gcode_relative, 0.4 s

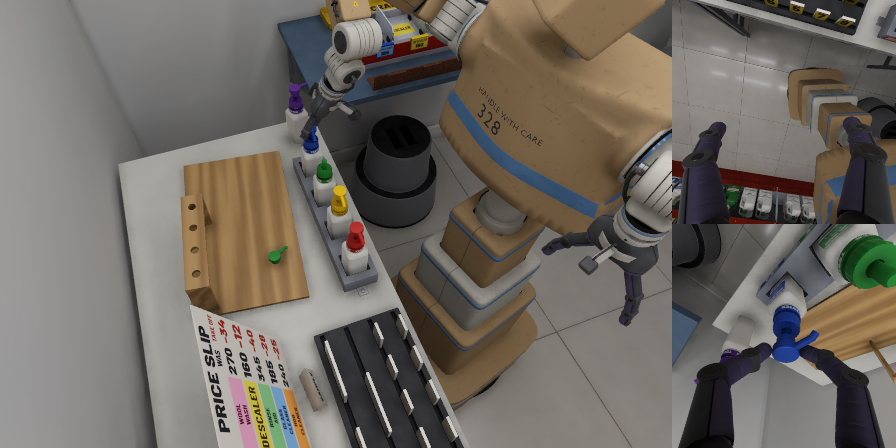R 325 -391 1035, 17 -34 -93, 89 46 0, 29, tips 0 -21 145, 0 25 145. L 249 289 1205, 0 0 -100, 0 -100 0, 126, tips 0 75 146, 0 -74 147. Base. Camera 771 351 1876, -32 -46 -83, -82 57 0

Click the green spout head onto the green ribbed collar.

T1 G91 G1 X-0.5 Y0.4 Z1.1 A0.0 B0.0 C0.0 S43.1
T1 M100 (thumb) 0.0 -4.6 0.5
T1 M100 (index) 0.0 1.2 0.6
T2 G91 G1 X-0.5 Y0.3 Z0.0
